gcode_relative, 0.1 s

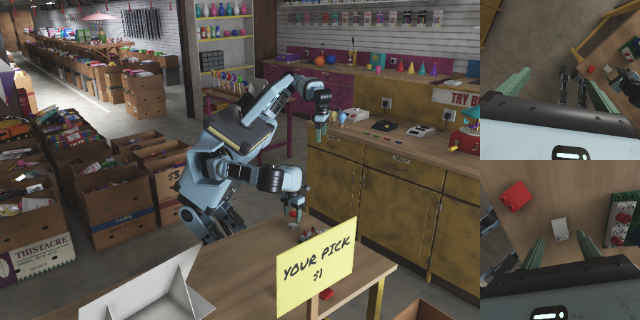R 386 -73 57, 1 0 -100, 91 -41 1, 62. L 434 248 362, 1 0 -100, 0 -100 0, 110. Base. Camera 842 -1535 984, -41 83 -38, 90 43 -4

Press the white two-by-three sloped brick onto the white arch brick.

T1 G91 G1 X0.6 Y-0.8 Z-8.1 A0.0 B0.0 C-0.2 S62.5
